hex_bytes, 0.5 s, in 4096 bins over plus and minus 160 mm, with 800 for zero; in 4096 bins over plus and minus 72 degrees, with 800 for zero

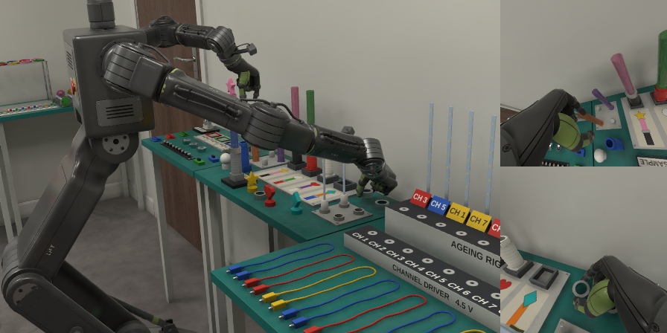R 288 573 1506, -29 83 47, 85 0 52, 18, tips 15 23 124, 15 68 125, 7 45 63, -10 42 56, -22 42 51. L -21 367 1839, 0 100 0, -61 0 -79, 20, tips 15 -22 124, 15 -72 125, 7 -44 74, -10 -40 66, -21 -39 60. Base. Camera 1352, -2 31 95, 100 6 0

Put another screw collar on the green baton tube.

D918355067A77FB884F8D80080080080080080080080080080080080080080080080B800801800800800C9A800800800800800800800800800800800800800800800800800800
